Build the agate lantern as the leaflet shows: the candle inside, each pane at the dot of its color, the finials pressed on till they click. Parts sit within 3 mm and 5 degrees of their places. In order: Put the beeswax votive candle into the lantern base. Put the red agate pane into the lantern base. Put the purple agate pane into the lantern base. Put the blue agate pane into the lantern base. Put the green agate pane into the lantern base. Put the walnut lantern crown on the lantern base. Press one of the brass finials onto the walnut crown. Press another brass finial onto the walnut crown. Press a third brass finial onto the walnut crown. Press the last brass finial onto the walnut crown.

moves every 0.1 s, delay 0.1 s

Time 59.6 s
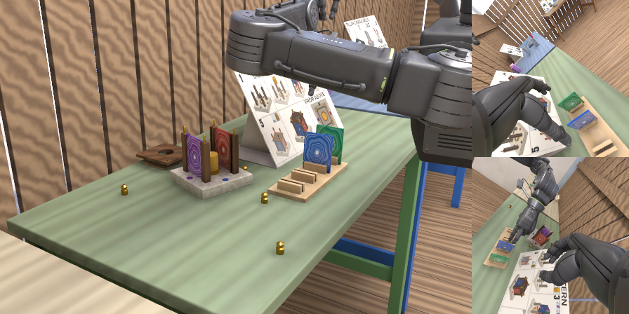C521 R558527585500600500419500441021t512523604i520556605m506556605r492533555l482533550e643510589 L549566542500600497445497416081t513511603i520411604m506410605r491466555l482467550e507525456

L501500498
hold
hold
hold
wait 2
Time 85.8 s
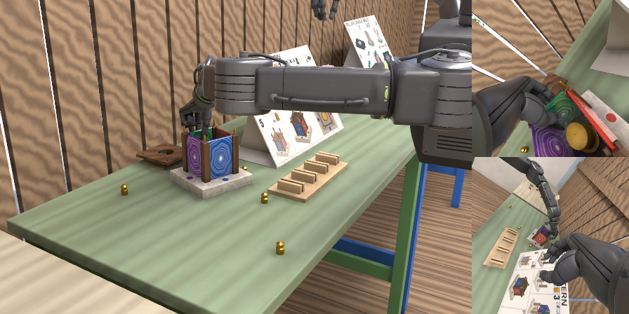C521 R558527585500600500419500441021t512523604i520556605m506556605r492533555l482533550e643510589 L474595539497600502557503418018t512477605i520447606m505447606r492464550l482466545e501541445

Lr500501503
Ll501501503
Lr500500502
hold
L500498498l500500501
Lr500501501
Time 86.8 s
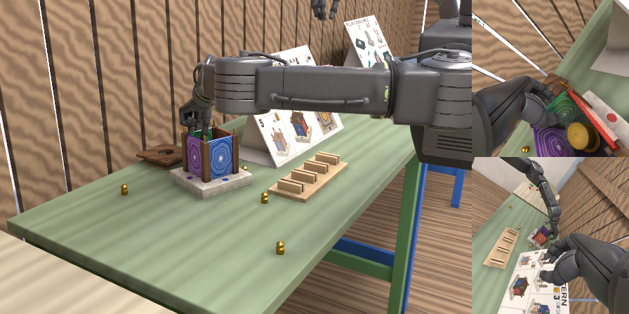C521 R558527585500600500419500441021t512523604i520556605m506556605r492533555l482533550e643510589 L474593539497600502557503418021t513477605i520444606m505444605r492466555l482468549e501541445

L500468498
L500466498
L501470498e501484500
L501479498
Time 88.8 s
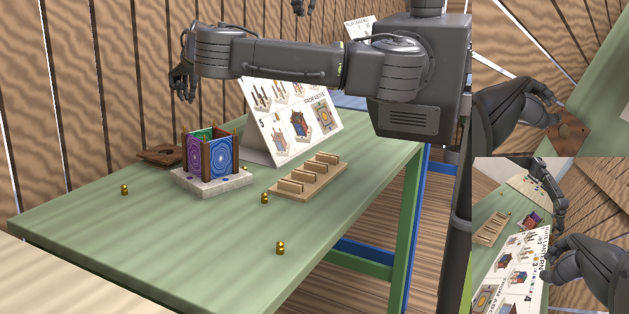C521 R548527618500600500419500441021t512523604i520556605m506556605r492533555l482533550e634510622 L465579573497600502557503418021t513477605i520444606m505444605r492466555l482468550e491533477

hold
hold
hold
hold
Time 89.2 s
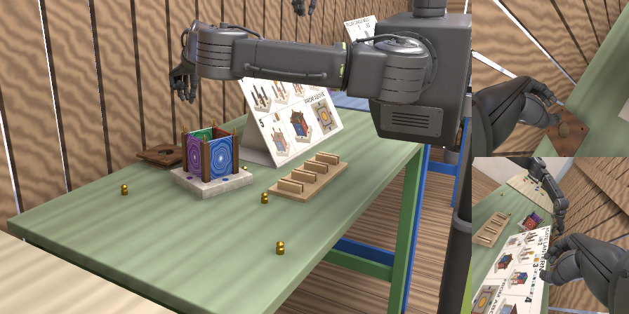C521 R548527618500600500419500441021t512523604i520556605m506556605r492533555l482533550e634510622 L465579573497600502557503418021t513477605i520444606m505444605r492466555l482468550e492533477

hold
L491507497500497500500t500501500i499499500m500499500
L480517498500494499500t500507500i499493500m500493500
R500500500 L469528498499489499500t500512500i500488500m500488500
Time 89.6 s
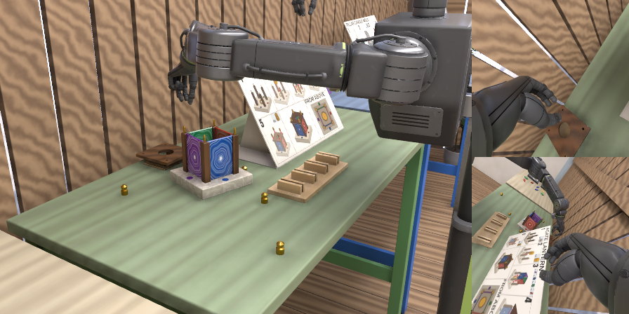C521 R549526617500600500419500441021t512523604i520556605m506556605r492533555l482533550e634510622 L463580572497600502559503419022t513478605i520444606m505443605r492466555l482468550e492533477

L462533497499485499500t500513500i500487500m500487500
L459536496500482499500
L459538496500481499500
L464537496500483499500
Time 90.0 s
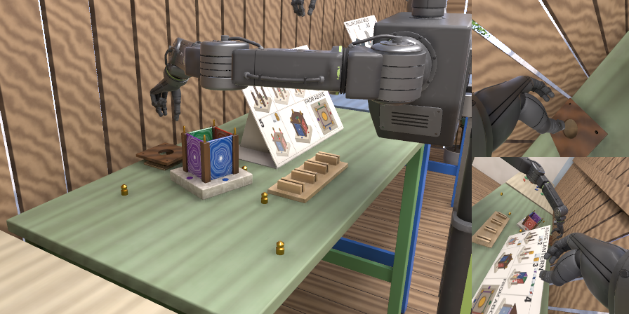C521 R548527618500600500419500441021t512523604i520556605m506556605r492533555l482533550e634510622 L450591572499600501572501431048t512491605i520430606m505430605r492466555l482468550e493540483

L472535497500486500500
L483530497
L493525498500496501500
L498515498
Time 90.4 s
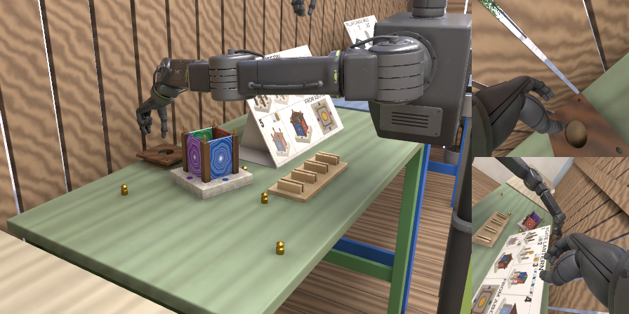C521 R548527618500600500419500441021t512523604i520556605m506556605r492533555l482533550e634510622 L441603571501600500581500442050t512492605i520430606m505429605r492466555l482468550e497547492

hold
hold
hold
hold
L501509498
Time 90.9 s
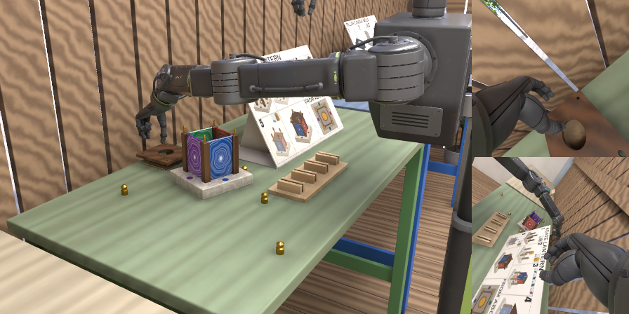C521 R548527618500600500419500441021t512523604i520556605m506556605r492533555l482533550e634510622 L440606571500600500582500442050t512492605i520430606m505429605r492466555l482468550e498550493

L501518498
L501522499
L501520499
L501513499
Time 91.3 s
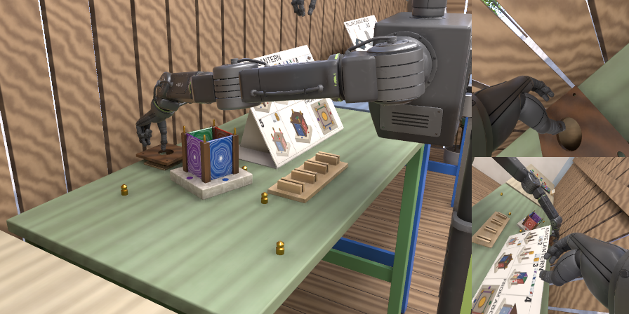C521 R548527618500600500419500441021t512523604i520556605m506556605r492533555l482533550e634510622 L440612571500600500582500442050t512492605i520430606m505429605r492466555l482468550e499553494

hold
hold
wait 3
L502499498
hold
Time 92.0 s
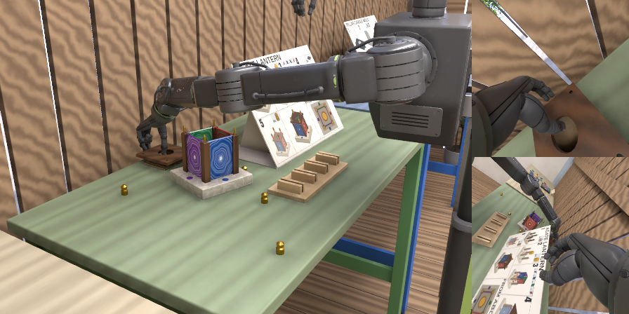C521 R548527618500600500419500441021t512523604i520556605m506556605r492533555l482533550e634510622 L440615571500600500582500442050t512492605i520430606m505429605r492466555l482468550e500555496

L502498498
hold
hold
hold
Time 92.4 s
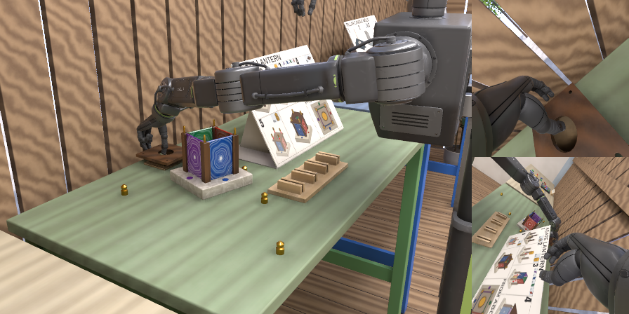C521 R548527618500600500419500441021t512523604i520556605m506556605r492533555l482533550e634510622 L441614571500600500582500442050t512492605i520430606m505429605r492466555l482468550e500554495

Lt500497500i500501500m500503500
Lt500495500i500503500m500505500
Lt500494500m500505500
Li500504500m500505500
Lt500496500i500505500m500505500
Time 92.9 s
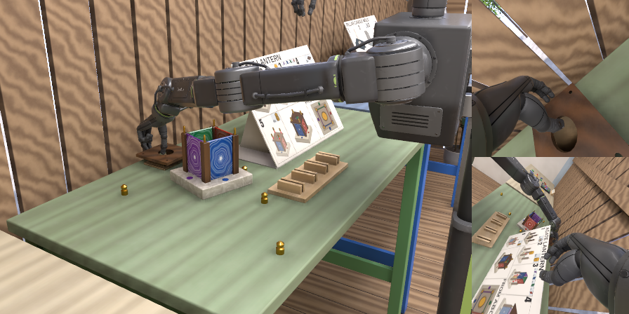C521 R548527618500600500419500441021t512523604i520556605m506556605r492533555l482533550e634510622 L441614571500600500582500442041t513487605i520432606m505434605r492466555l482468550e500554495

Lt500496500i500505500m500505500
Lt500496500i500506500m500505500
Lt500501500i500506500m499500500
Li500507500
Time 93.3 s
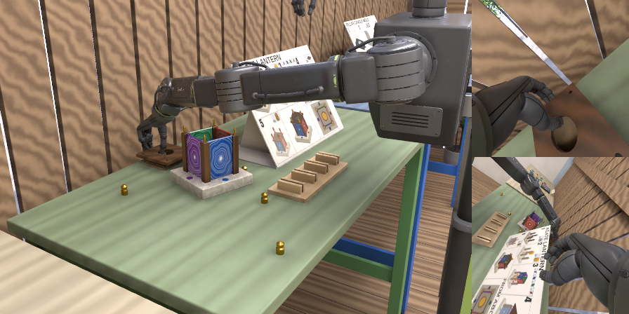C521 R548527618500600500419500441021t512523604i520556605m506556605r492533555l482533550e634510622 L441614571500600500582500442034t513484605i520438606m505438605r492466555l482468550e500554495

Lt500495499i500502499m500502499
Lt501487498i500503499m500505499r500500498l500499498
Lt502482496i499505498m500507498l501500498
L501498498t501485497r500500497l501500498
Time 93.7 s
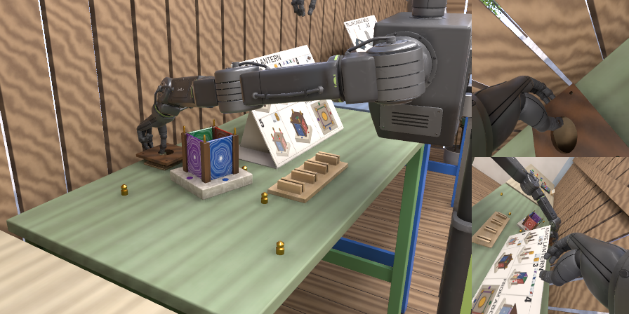C521 R548527618500600500419500441021t512523604i520556605m506556605r492533555l482533550e634510622 L441614571500600500582500442032t512484604i520439606m505439605r492466554l482467549e500554495

L501490498i499508498m500507498l501500498
L501480498r500500498e496487498
L502467498500501500500r500500498l500500498e493480495
L502457498500503500500e493476491
